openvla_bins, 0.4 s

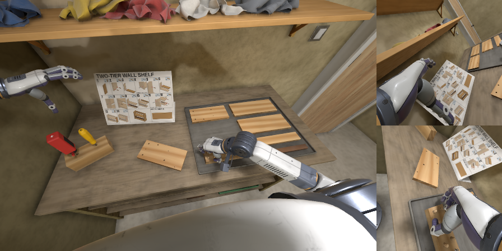R 98 148 648, 0 62 78, -82 -45 36, 32, tips 16 13 112, 16 77 108, 6 44 74, -10 40 66, -21 39 60. L -428 -111 487, 40 24 89, -63 78 8, 96, tips 15 31 112, 21 -124 112, 4 -124 113, -13 -125 109, -29 -121 88. Base. Head -14 52. Camera 663, 0 -62 -79

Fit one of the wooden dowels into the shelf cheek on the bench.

128 129 130 128 128 128 31 129 137 128 128 122 128 128 128 128 128 128 128 128 128 128 128 128 128 128 128 128 255 128 128 128 128 128 128 128 128 128 128 128 128 128 128 128 128 128 128 128 128
